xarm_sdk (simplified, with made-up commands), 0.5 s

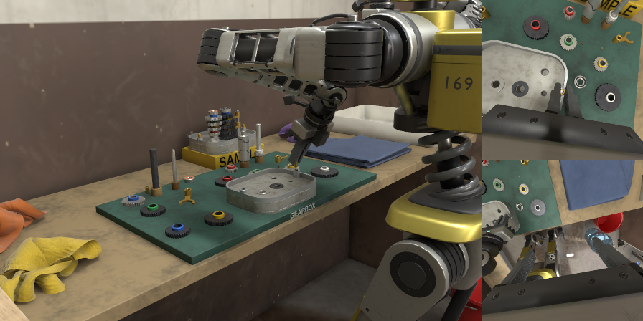R 280 -270 1139, 0 0 -100, 0 -100 0, 110. L 363 -27 897, 50 0 -87, 0 -100 0, 9. Base. Camera -356 856 1228, 69 -66 -28, -70 -72 -3
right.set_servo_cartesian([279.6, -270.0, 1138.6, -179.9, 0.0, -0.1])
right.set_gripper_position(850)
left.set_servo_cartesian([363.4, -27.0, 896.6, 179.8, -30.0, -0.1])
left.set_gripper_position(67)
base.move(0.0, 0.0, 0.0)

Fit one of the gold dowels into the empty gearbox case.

right.set_servo_cartesian([279.6, -269.9, 1138.7, -180.0, 0.0, 0.0])
left.set_servo_cartesian([362.8, -28.1, 884.0, 179.7, -30.0, -0.1])
left.set_gripper_position(0)
base.move(-0.2, 0.0, 0.0)
